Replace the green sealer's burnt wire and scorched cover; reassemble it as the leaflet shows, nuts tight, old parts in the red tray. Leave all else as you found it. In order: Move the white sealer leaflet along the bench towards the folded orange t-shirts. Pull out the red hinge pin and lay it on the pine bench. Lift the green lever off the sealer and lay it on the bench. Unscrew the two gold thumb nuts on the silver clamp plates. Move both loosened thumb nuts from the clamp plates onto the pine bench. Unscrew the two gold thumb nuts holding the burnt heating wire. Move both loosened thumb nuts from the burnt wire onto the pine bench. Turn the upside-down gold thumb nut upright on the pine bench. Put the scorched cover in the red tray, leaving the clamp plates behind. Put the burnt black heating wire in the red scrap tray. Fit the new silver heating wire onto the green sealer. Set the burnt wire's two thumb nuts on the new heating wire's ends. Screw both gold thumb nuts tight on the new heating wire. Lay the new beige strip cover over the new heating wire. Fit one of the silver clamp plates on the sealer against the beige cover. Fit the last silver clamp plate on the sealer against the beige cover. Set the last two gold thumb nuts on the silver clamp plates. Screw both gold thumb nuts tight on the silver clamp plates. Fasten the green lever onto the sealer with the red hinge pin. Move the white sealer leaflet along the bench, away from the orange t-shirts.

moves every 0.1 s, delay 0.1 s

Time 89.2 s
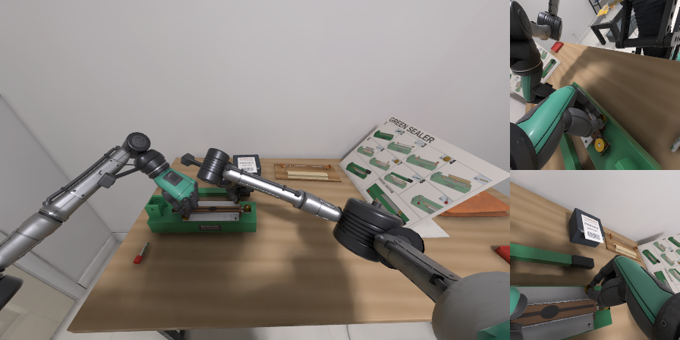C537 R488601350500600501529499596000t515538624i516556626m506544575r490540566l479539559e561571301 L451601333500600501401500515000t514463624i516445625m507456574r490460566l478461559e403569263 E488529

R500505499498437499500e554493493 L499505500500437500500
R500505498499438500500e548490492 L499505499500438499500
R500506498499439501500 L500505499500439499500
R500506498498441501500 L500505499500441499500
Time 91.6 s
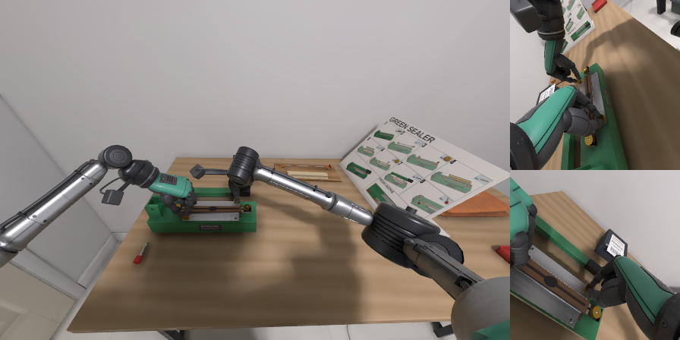C537 R488600349498600500510501599000t515537624i516556625m506544575r490540566l479539559e566572299 L451600333500600501400500497000t515463625i516444626m507456574r490460566l478461559e399570258 E488529

R500501499500549498500 L501501500500549500500
R500505498500525498500 L501505499499525500500
R500507499500494499500 L501506499499494500500
R500505498500464499500 L500505499499464501500
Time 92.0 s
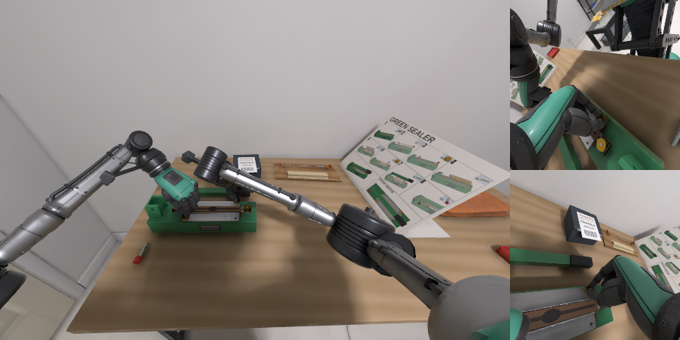C537 R488601350499600501551500586000t515538624i516556625m506544575r490540566l479539559e554574299 L451601333501600501408501539000t515463625i516445625m507456574r490460566l478461559e407566267 E488529

R500505499499445499500 L500505500499445501500i500499500
R500505499499438499500 L499505500499438500500t502499499
R499505499498437500500 L499505501500437499500i500498501
R499505499498438500500t499500501e540489494 L499505500500438499500t503499500i499498501
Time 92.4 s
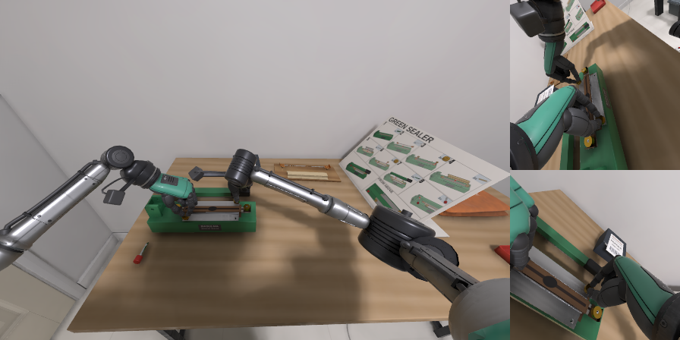C537 R488601350501600501468500595000t516538624i516556625m506544575r490540566l479539559e574572298 L451601333500600500411500455000t513463624i517445625m507456574r490460566l478461559e394573251 E488529

R499505498499440501500i500500501e528487497 L499505500500440499500t504499500
R498505498499441501500t499500501 L499505501500442500500
R498506499499442501500t499500500i500499500 L498505501500442500500
R499506499499443501500 L498504501500442500500
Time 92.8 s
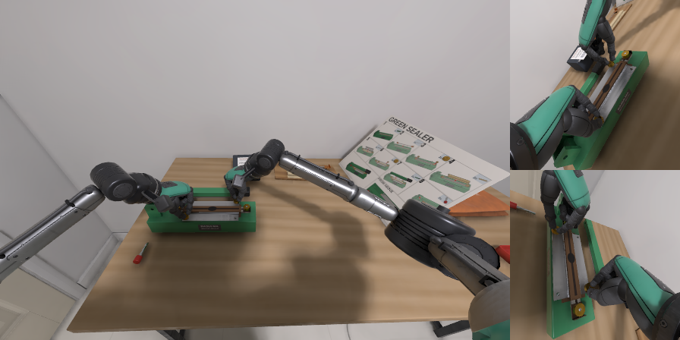C537 R488601350501600501413500549000t515538625i516557626m506544575r490540566l479539559e581568298 L451601333500600500463500407000t515462624i516444626m507456574r490460566l478461559e392574245 E488529

R499506498498442500500i500498499 L498504501500442500500
R499505498498440500500 L497505501500440500500
R499505498499442500500 L497505500500442501500t499500500
R499505497499461500500 L497504499500461501500
